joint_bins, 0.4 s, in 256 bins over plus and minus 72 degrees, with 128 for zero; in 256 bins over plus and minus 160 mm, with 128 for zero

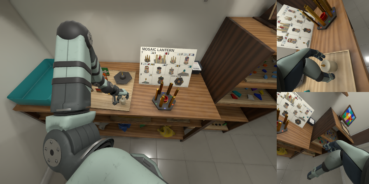R joints 169 53 58 123 79 -21 -25, 403 -252 422, 1 0 -100, 100 0 1, 81, tips 13 -10 103, 18 89 104, 3 90 105, -11 90 102. L joints 131 30 -26 121 -27 14 -62, 393 357 61, -11 9 -99, -93 34 13, 55, tips 13 -5 104, 20 -73 106, 5 -73 105, -9 -34 55. Torso joints 738. Base. Head 33 53. Camera 115 41 684, 51 33 -80, 55 -84 0

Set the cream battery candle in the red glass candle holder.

128 128 128 128 128 128 128 255 128 128 128 128 128 128 128 128 128 128 128 128 128 128 128 128 128 128 128 174 128 128 128 128 128 128 128 128 128 128 128 128 128 128 128 128 128 128
